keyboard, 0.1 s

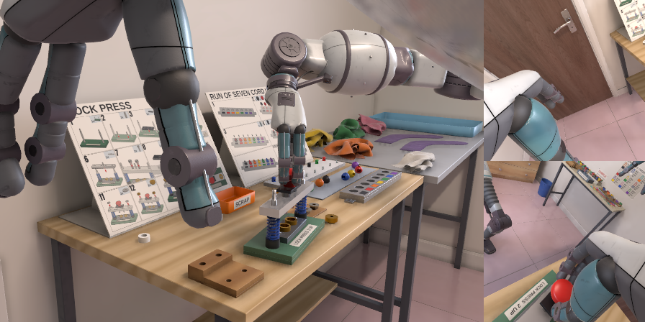R 100 237 860, 1 100 1, -10 1 -100, 36, tips 21 26 153, 34 82 155, 9 82 155. L -86 81 269, 0 100 0, 88 0 -47, 119, tips 22 14 152, 30 -130 154, 6 -130 154. Base. Camera 387, 0 24 97, 100 -2 0

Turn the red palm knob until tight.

R> x15 thumb 0 2 -1
